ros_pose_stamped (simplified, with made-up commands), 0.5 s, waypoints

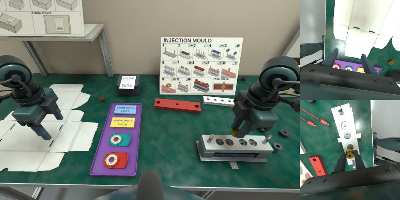R 377 -281 148, 0 0 -100, -100 2 0, 25. L 399 323 141, 0 1 -100, 100 -2 0, 70. Base. Head 0 43. Camera 112 0 525, 73 0 -68, 0 -100 0
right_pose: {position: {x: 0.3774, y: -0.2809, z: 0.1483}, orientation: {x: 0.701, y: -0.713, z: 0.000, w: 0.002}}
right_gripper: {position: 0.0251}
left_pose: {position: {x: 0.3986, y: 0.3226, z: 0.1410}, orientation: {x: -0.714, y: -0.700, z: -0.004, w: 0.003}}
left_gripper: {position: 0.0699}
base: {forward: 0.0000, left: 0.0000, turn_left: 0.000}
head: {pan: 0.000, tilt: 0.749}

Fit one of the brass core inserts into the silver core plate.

right_pose: {position: {x: 0.3779, y: -0.2779, z: 0.1288}, orientation: {x: 0.701, y: -0.713, z: 0.000, w: 0.003}}
right_gripper: {position: 0.0007}
left_pose: {position: {x: 0.3983, y: 0.3224, z: 0.1410}, orientation: {x: -0.714, y: -0.700, z: -0.004, w: 0.003}}
